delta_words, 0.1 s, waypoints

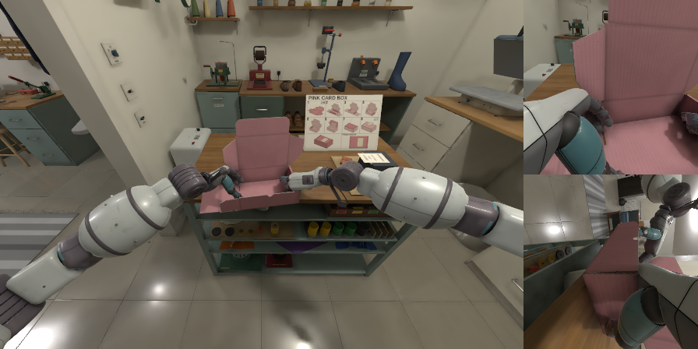R 133 515 566, -14 64 76, -99 -4 -14, 3, tips 18 50 151, 30 72 155, 6 75 152. L -90 504 511, 56 82 11, 18 1 -98, 83, tips 22 -7 153, 30 -110 155, 6 -111 155. Base. Head 0 40. Camera 1362, 0 64 77, 100 0 0

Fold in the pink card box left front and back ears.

R down 15 away 2 tipaway 2 ccw 1 close 3t507526488i499477490m500495498 L left 41 up 1 near 3 tipaway 1 tipleft 1 open 6t500504500i499496500m500498499 B500500499 E503500
